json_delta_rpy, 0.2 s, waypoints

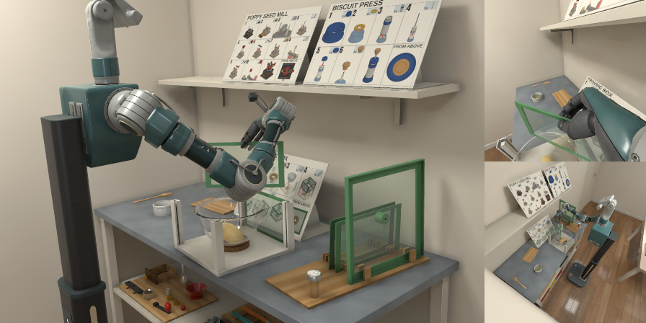R 529 -17 368, -42 51 -75, 68 72 10, 0, tips 15 38 124, 20 54 125, 4 53 124, -13 51 121, -28 53 110. Base. Camera -548 -1362 710, 60 76 -23, 77 -63 -5

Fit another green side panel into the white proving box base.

{"arm": {"position": {"x": -16.8, "y": 32.4, "z": -1.4}, "rotation": {"roll": 0.4, "pitch": -0.3, "yaw": 9.5}, "thumb": {"thumb_x": -0.5, "thumb_y": 7.9, "thumb_z": -2.4}, "index": {"index_x": 0.4, "index_y": -4.2, "index_z": -1.6}, "middle": {"middle_x": 0.1, "middle_y": -1.2, "middle_z": -0.5}, "ring": {"ring_x": 0.2, "ring_y": -0.9, "ring_z": -0.4}, "little": {"little_x": -0.1, "little_y": 0.8, "little_z": 0.0}}}
